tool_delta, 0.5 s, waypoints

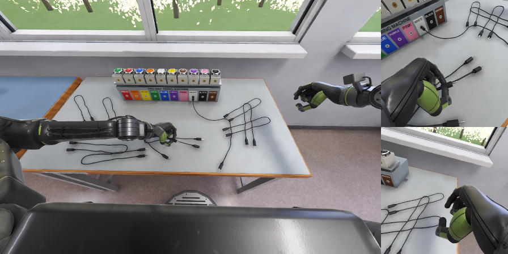R 417 367 366, -40 90 15, 19 -8 98, 13, tips 18 27 106, 17 66 108, 6 44 74, -10 40 66, -22 39 59. L -78 515 275, 36 91 -21, -35 -7 -93, 1, tips 18 -34 106, 18 -56 110, 6 -45 62, -10 -42 56, -22 -42 51. Base. Head 1 56. Camera 559, 0 83 56, 100 0 0

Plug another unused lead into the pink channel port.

R499500500500500501501t499500500i500501500m500500500r500501500l500500499 L498461484508503457499t500493496i502511493m500500500r500500500l501501500 B500501500
